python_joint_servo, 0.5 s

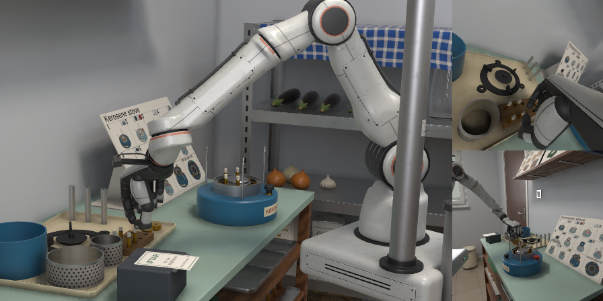R joints -54 24 108 -70 58 94, 509 386 61, 5 -3 -100, 95 -32 6, 6, tips 25 47 155, 25 87 157, 9 62 105, -14 57 94, -30 55 84. Torso joints 457. Base. Camera -789 1433 607, 68 -70 -21, -72 -70 2
arm.servo_j([-0.941, 0.413, 1.880, -1.219, 1.014, 1.639])
arm.gripper.move(0.006)
arm.move_thumb(0.025, 0.047, 0.155)
arm.move_index(0.025, 0.087, 0.157)
arm.move_middle(0.009, 0.062, 0.105)
arm.move_ring(-0.014, 0.057, 0.094)
arm.move_little(-0.030, 0.055, 0.084)
torso.move(0.457)
base.move(0.000, 0.000, 0.000)

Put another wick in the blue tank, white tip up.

arm.servo_j([-0.932, 0.459, 1.878, -1.242, 0.976, 1.692])
